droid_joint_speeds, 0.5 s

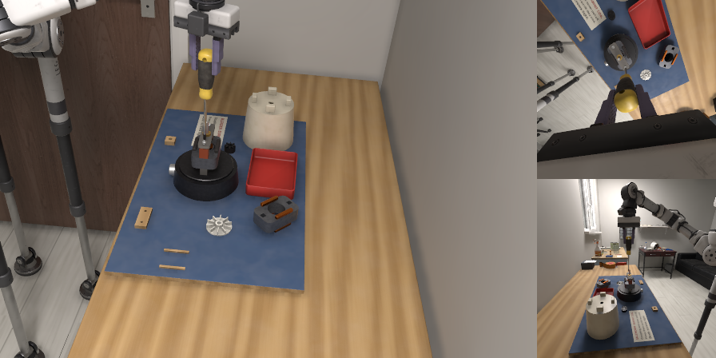R joints 62 116 -69 103 -59 103 138, 669 -20 325, 0 0 -100, 100 2 0, 32. Torso joints 601. Base. Camera 1122 -900 827, -26 75 -61, 92 38 8

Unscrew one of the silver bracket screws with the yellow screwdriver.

[-0.09, -0.21, 0.12, 0.02, -0.15, 0.17, -1.30, 1.00, -0.001, 0.000, 0.000, 0.000]
